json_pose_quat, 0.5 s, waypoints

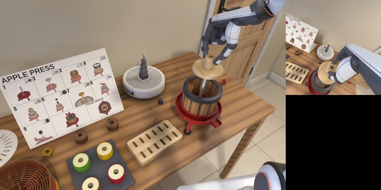R 519 -14 328, -7 20 -98, 93 37 1, 17, tips 21 40 176, 22 92 177, 9 64 89, -14 61 80, -31 59 72. Base. Camera -38 317 711, 72 -11 -69, -15 -99 0
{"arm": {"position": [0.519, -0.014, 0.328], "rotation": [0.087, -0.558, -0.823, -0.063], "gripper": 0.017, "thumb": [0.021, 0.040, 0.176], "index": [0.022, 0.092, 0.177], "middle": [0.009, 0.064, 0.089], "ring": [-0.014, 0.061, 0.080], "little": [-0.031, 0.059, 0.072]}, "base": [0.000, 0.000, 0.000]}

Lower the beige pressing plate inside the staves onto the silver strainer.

{"arm": {"position": [0.521, -0.016, 0.211], "gripper": 0.001, "thumb": [0.022, 0.056, 0.172], "index": [0.024, 0.075, 0.173], "ring": [-0.015, 0.061, 0.080]}}
